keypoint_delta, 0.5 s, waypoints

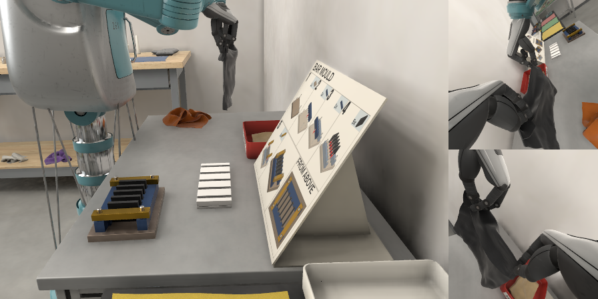R 0 115 1246, 0 100 0, 98 0 21, 0, tips 14 37 125, 17 49 125, 6 45 62. L -2 112 1411, 0 100 0, -58 0 82, 0, tips 13 -48 120, 22 -47 123, 4 -54 125. Base. Camera 383, -1 34 94, 100 3 0

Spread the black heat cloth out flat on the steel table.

Rt504534483i506468481m500500500 Lt506481490i497513493m500511494 B500500500
